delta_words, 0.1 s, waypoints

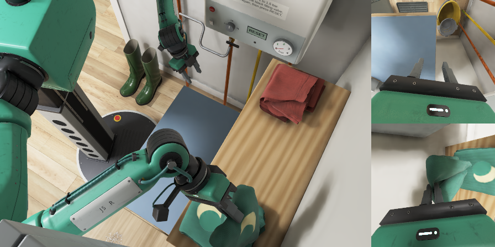R 59 681 92, 60 67 -44, -61 74 29, 7. L -34 1096 697, 35 91 -22, 66 -7 75, 50. Base. Camera 2142, -6 91 40, 100 6 0

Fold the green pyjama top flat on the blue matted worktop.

R right 1 open 1 L away 1 B500500500
